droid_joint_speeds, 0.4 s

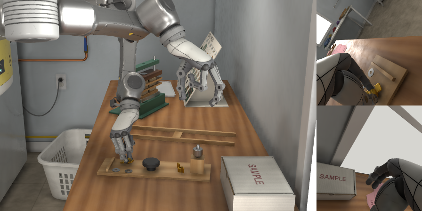R joints 91 69 -86 111 63 -81 97, 703 -298 301, 0 0 -100, 86 -51 0, 66, tips 12 10 134, 26 92 136, 7 92 135, -11 44 71. L joints 89 35 -124 105 9 3 41, 508 -51 28, 25 -14 -96, 44 90 -2, 0, tips 17 -39 134, 17 -62 135, 7 -47 76, -11 -44 67. Torso joints 732. Base. Camera 602 -1417 639, 0 95 -31, 100 0 0

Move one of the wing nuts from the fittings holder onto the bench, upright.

[0.00, 0.00, 0.00, 0.00, 0.00, 0.00, 0.00, 0.36, 0.000, 0.000, 0.000, 0.000, 0.000, 0.000, 0.000, 0.000, 0.000, 0.000, 0.000, 0.000, 0.07, 0.03, -0.01, 0.05, 0.01, 0.01, 0.03, 1.00, 0.000, 0.000, 0.000, 0.000, 0.000, 0.000, 0.000, -0.001, -0.009, 0.000, -0.003, -0.010, 0.000, 0.000, 0.000, 0.000]
